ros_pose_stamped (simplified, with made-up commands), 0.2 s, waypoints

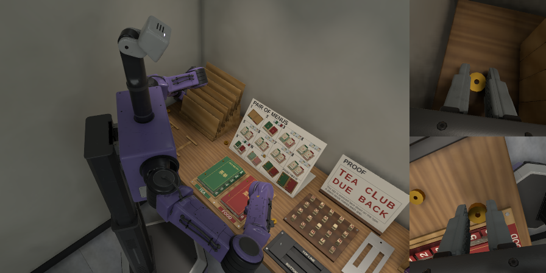R 412 -235 70, 1 -2 -100, -96 -29 0, 24. L 331 688 23, 63 33 -70, 46 -89 0, 22. Base. Camera 67 -757 1177, 17 68 -72, 97 -24 0
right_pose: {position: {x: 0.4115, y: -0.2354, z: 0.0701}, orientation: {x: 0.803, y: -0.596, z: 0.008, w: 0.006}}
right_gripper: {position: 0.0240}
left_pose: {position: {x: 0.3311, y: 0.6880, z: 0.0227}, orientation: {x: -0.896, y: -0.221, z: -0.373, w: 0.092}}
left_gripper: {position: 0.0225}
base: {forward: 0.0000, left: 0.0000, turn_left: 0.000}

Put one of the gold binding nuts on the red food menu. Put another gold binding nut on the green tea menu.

right_pose: {position: {x: 0.4021, y: -0.1829, z: 0.1095}, orientation: {x: 0.844, y: -0.536, z: 0.019, w: 0.018}}
right_gripper: {position: 0.0158}
left_pose: {position: {x: 0.2998, y: 0.6715, z: 0.0609}, orientation: {x: -0.896, y: -0.221, z: -0.373, w: 0.092}}
left_gripper: {position: 0.0161}
base: {forward: 0.0000, left: -0.0001, turn_left: 0.000}
